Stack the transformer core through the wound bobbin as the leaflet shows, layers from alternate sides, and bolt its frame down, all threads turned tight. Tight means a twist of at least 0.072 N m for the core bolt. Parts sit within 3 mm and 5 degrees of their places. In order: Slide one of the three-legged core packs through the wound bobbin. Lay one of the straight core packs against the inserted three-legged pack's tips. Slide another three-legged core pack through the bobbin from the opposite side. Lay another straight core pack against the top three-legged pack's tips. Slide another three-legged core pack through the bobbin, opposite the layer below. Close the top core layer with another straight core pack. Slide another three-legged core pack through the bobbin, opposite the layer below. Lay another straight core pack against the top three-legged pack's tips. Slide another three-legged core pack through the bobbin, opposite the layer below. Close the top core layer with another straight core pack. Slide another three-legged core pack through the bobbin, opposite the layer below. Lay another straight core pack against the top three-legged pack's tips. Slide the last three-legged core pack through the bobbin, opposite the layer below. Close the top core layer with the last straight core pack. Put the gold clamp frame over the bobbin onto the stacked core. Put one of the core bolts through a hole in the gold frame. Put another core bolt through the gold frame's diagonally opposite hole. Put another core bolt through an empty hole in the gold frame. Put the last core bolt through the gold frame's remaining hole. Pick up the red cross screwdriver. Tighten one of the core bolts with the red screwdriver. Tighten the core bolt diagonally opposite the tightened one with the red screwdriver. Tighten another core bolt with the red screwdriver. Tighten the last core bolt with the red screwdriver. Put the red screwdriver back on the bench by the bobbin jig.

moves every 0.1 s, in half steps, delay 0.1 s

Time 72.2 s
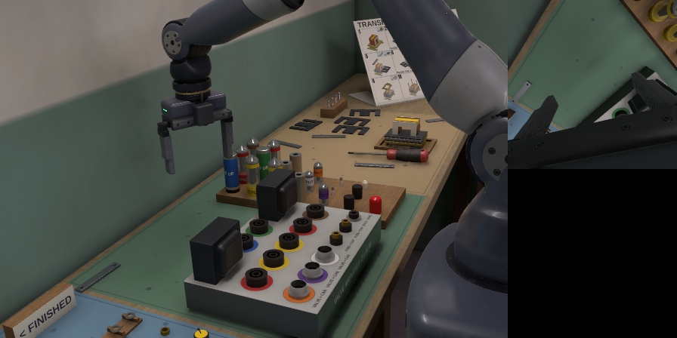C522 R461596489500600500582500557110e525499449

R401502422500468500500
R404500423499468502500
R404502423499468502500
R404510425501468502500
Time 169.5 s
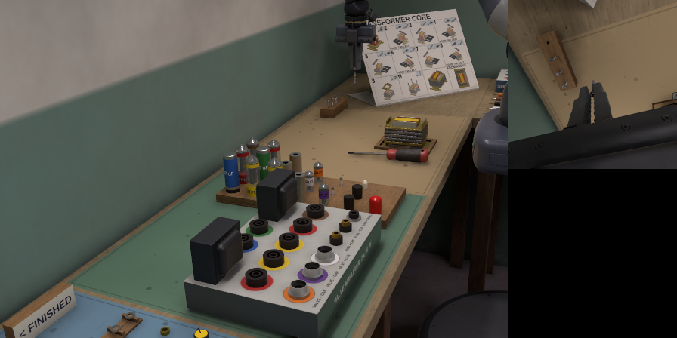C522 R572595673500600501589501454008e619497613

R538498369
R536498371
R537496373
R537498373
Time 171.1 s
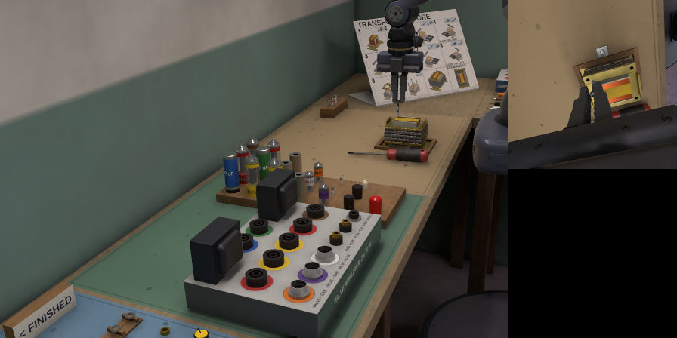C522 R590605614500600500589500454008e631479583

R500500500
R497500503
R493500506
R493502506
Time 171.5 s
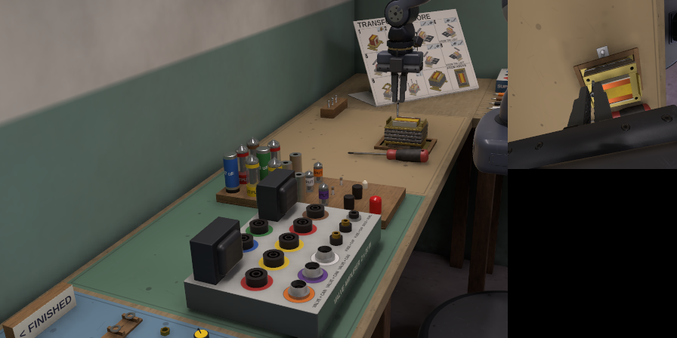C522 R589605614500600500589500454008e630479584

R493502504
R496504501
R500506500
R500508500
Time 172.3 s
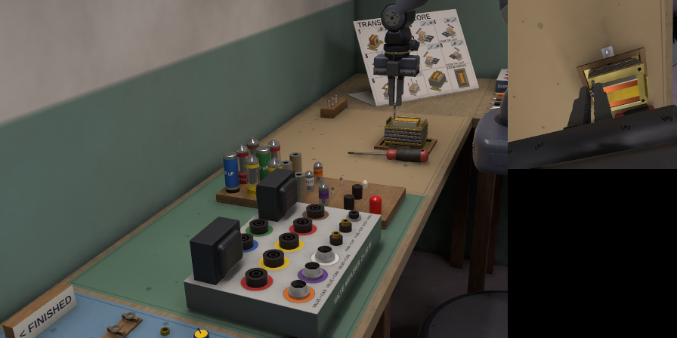C522 R588609615500600500589500454008e627481586

R502504499
R502500499
hold
hold
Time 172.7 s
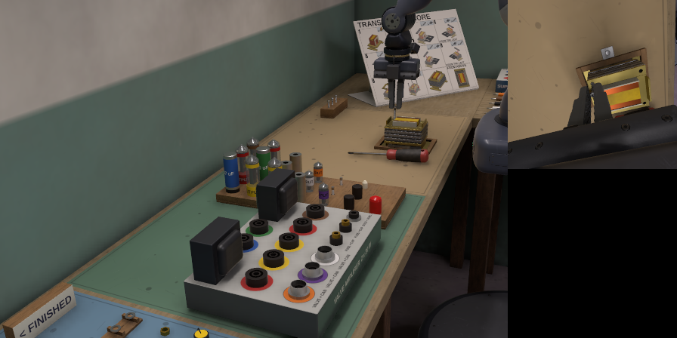C522 R588610615500600500589500454008e626481586

hold
R501500502
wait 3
R502506501
R502514501
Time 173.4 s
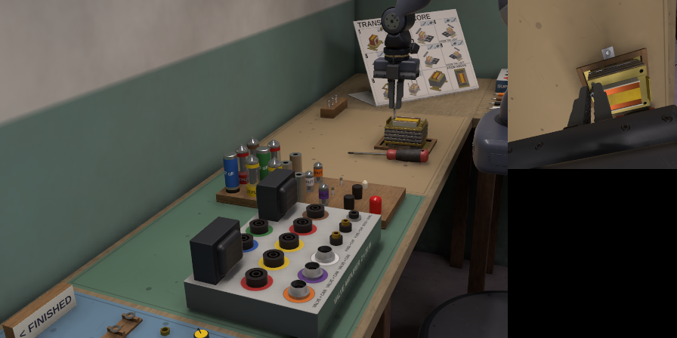C522 R588610615500600500589500454008e626481587

R502520499
R502522499
R502520499
R502518499
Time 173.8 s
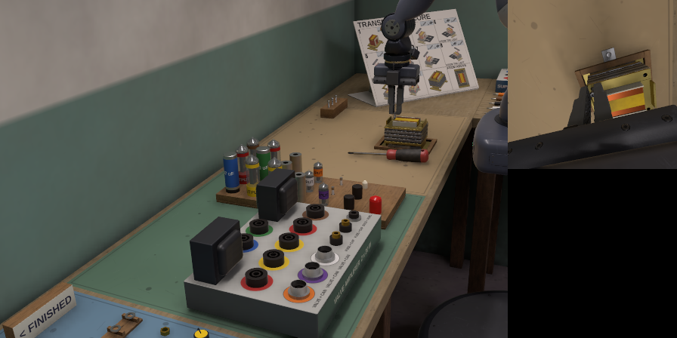C522 R588615615500600500589500454008e623483589

R502514499
R500510500
hold
hold
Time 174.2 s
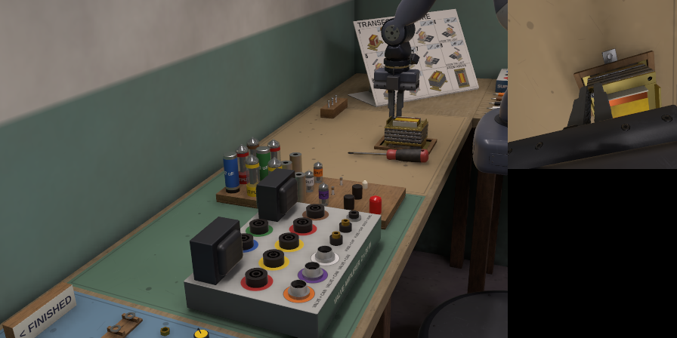C522 R588617615500600500589500454008e621484591

R500500500500500500510
R500500500500500500508
hold
hold
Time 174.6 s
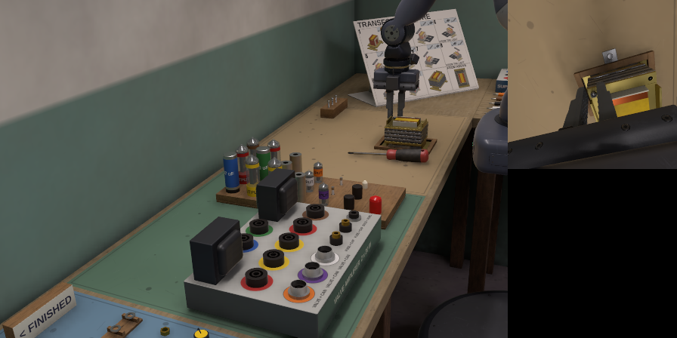C522 R588617615500600500589500454016e621484591

R502498499
R502488499
R501474502
R494460514
R486454531
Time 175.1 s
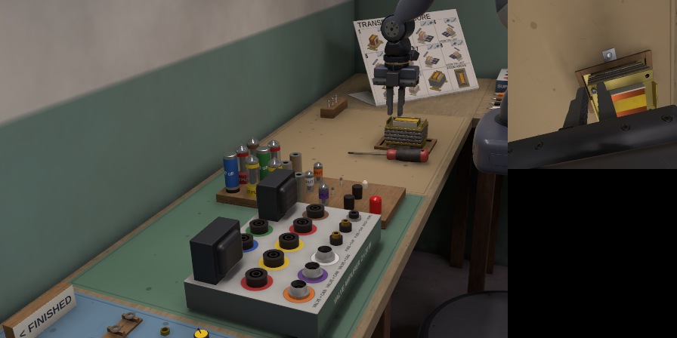C522 R587612616500600500589500454016e624482588

R471468558
R457486583500500500503
R446494603
R442494610
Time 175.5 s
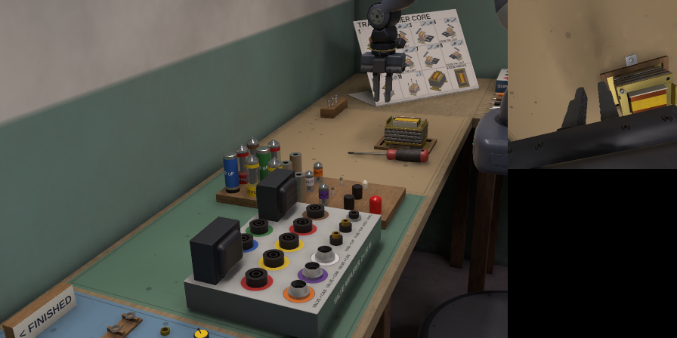C522 R578608633500600500589500454019e621486595

R440494612
R442494612501500502503
R442494612
R441494614
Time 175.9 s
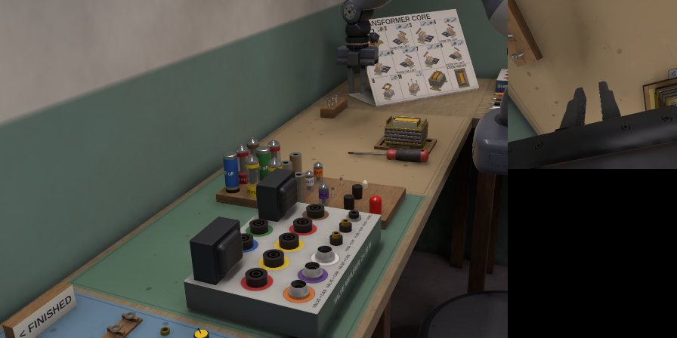C522 R567607654500600499589500454022e615494605

R442494610
R449498598
R461512575
R472526554502500499503
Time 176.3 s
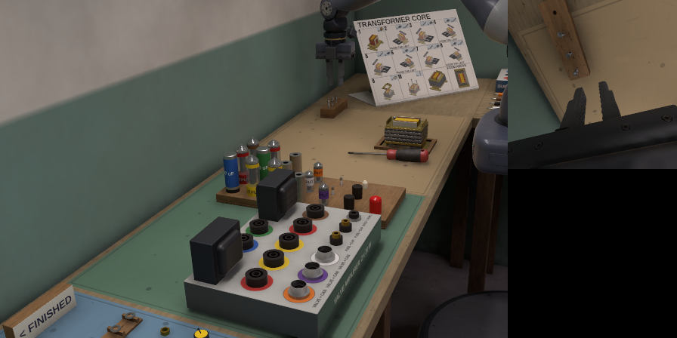C522 R554608678500600499589499454022e606514621

R485530527
R494526510
R501514502
hold
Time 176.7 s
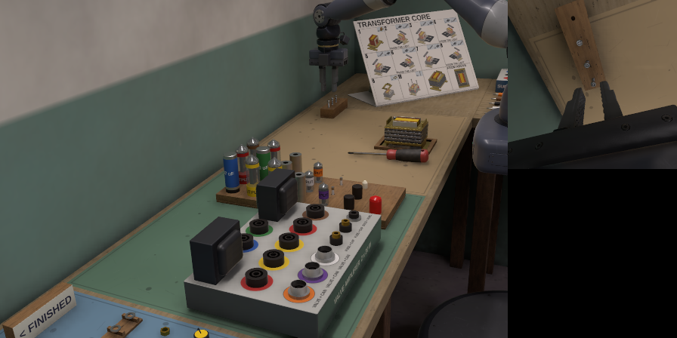C522 R551613682501600500589499454025e603520624

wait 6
R501498498
hold
hold
hold
R502508499
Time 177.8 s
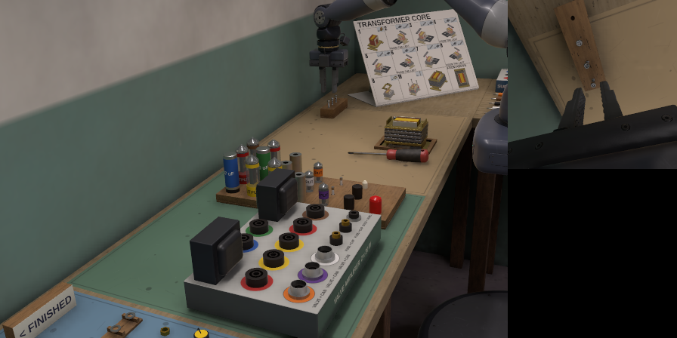C522 R551614682501600500589499454025e603520624

R502518499
R501528498
R501528498
R502524499
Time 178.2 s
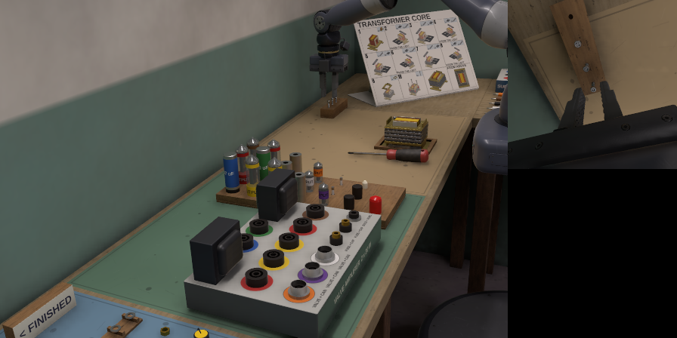C522 R551619681501600500589499454025e602522625

R502516499
R502508499
hold
hold
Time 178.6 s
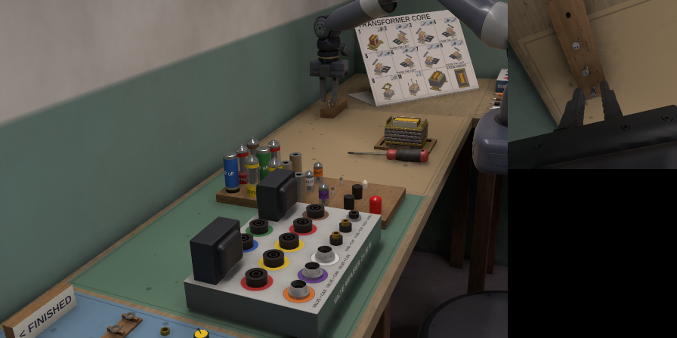C522 R552622681501600500589499454025e602524625

R502498499501500502475
hold
hold
hold
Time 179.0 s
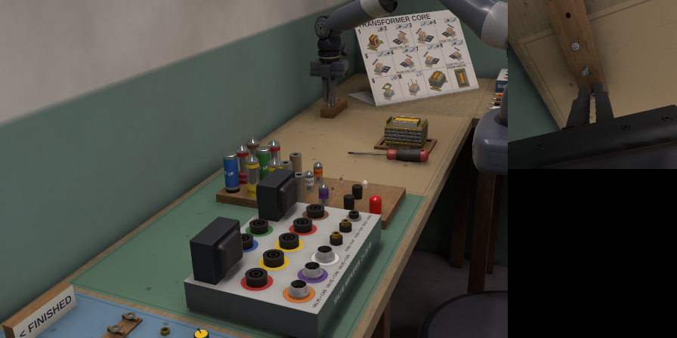C522 R552622681500600500589500454008e602523625

hold
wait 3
R499486498
R501468498
R501440498
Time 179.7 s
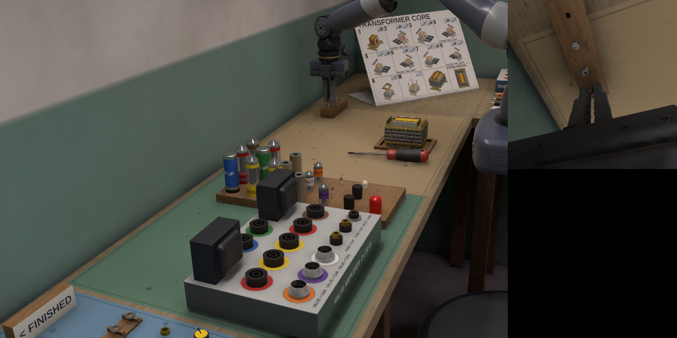C522 R551620681500600500589500454008e603522625

R507420494
R517406479
R530412458
R545434431
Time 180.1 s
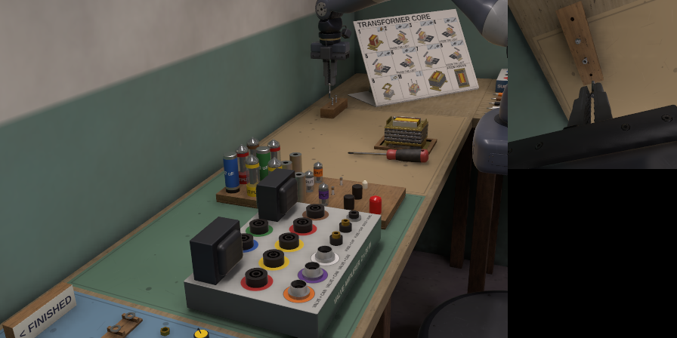C522 R554603679500600500589501454008e608509619

R560462410
R571484397
R574496394
R573502392
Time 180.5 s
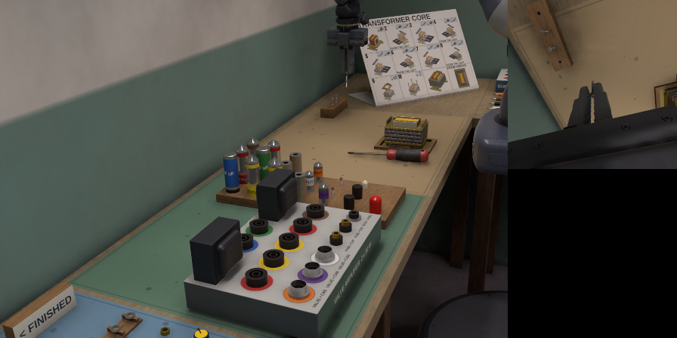C522 R565595662499600501589501454008e616495608

R573504392
R573502392
R575502391
R575502391
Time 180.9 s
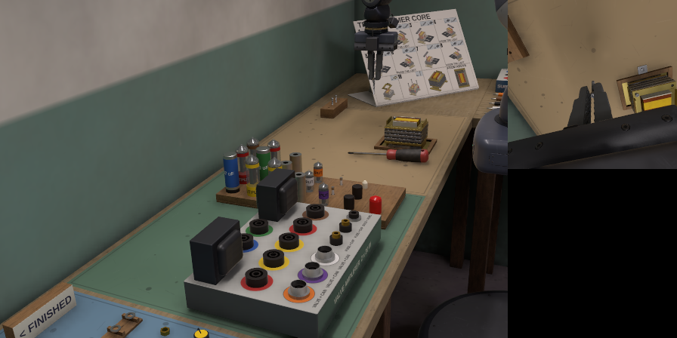C522 R583596636499600501589501454008e631480589

R574502394
R569502399
R562506412
R545524437
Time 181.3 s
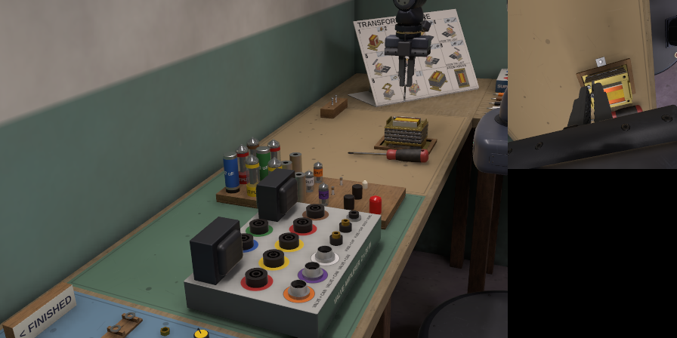C522 R597596616499600501589501454008e641475577

R526540461
R512540482
R503530495
R501516502
